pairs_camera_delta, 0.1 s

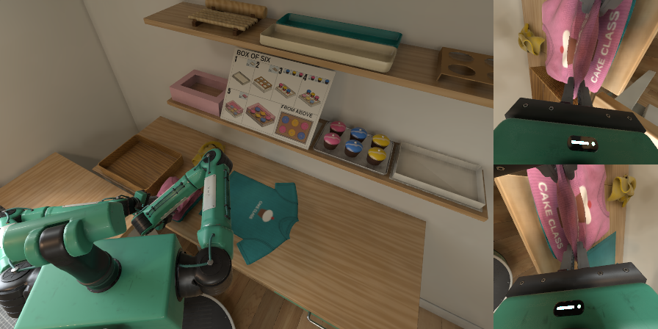R -348 218 1165, 27 -6 96, 33 -93 -16, 7. L -449 173 1204, 36 -4 93, -33 93 16, 9. Base. Camera 1091, 0 -66 -75

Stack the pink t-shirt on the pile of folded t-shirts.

R: position x=-1 y=+5 z=-1 rotation rx=-0.1 ry=+0.0 rz=+0.0 grip=+25 | L: position x=-1 y=+4 z=-1 rotation rx=+0.4 ry=-0.1 rz=+0.1 grip=+15 | base forward=+0 left=+0 turn_left=+0.0
